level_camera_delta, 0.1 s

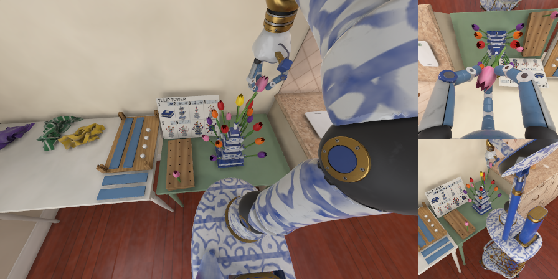R 160 259 388, 8 99 8, -89 4 45, 29, tips 0 -23 146, 18 11 146, -20 11 146. Base. Camera 866, 0 82 57, 100 0 0

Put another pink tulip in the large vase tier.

R541529519498506504485t500508497i491495496m510493495 B500500500
